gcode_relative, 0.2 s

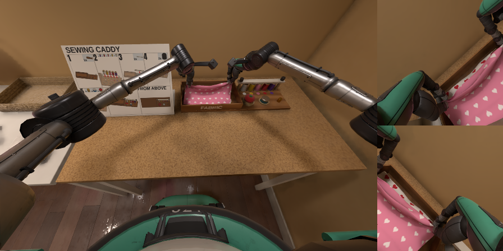R 668 -233 902, 11 0 -99, 97 22 11, 0, tips 16 34 124, 22 45 124, 7 44 125, -10 43 56, -22 42 51. L 653 -27 902, 11 0 -99, -99 13 -11, 0, tips 17 -32 124, 24 -45 124, 7 -44 124, -11 -43 56, -22 -42 51. Base. Camera 127 -3 1293, 57 -2 -82, -4 -100 0

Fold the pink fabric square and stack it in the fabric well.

T1 G91 G1 X12.8 Y0.2 Z-5.8 A0.0 B-0.7 C0.0 S0.0
T2 G91 G1 X10.0 Y0.0 Z-5.8 A-0.2 B-0.7 C0.0 S0.0
